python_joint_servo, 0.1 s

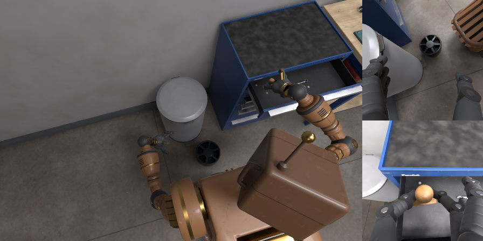R joints 10 65 127 48 -78 119, 561 -414 987, 68 -6 -73, 3 -99 11, 18, tips 0 -17 144, 23 80 144, 0 18 147, -23 80 144. L joints 5 19 87 -123 92 149, 477 228 641, 1 -61 -79, -86 40 -32, 126, tips 0 75 145, 23 -74 147, 0 -74 147, -23 -74 147. Torso joints 664. Camera 101 205 1975, 36 -7 -93, -27 -96 -3
right.servo_j([0.167, 1.142, 2.214, 0.841, -1.369, 2.081])
right.gripper.move(0.018)
right.move_thumb(0.000, -0.017, 0.144)
right.move_index(0.023, 0.080, 0.144)
right.move_middle(0.000, 0.018, 0.147)
right.move_ring(-0.023, 0.080, 0.144)
left.servo_j([0.093, 0.332, 1.512, -2.153, 1.601, 2.609])
left.gripper.move(0.126)
left.move_thumb(0.000, 0.075, 0.145)
left.move_index(0.023, -0.074, 0.147)
left.move_middle(0.000, -0.074, 0.147)
left.move_ring(-0.023, -0.074, 0.147)
torso.move(0.664)

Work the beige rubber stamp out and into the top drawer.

right.servo_j([0.143, 1.164, 2.202, 0.839, -1.340, 2.108])
right.gripper.move(0.002)
right.move_thumb(0.000, -0.013, 0.142)
right.move_index(0.023, 0.079, 0.144)
right.move_middle(0.000, 0.010, 0.145)
left.servo_j([0.092, 0.332, 1.513, -2.152, 1.600, 2.609])
left.move_thumb(0.000, 0.076, 0.145)
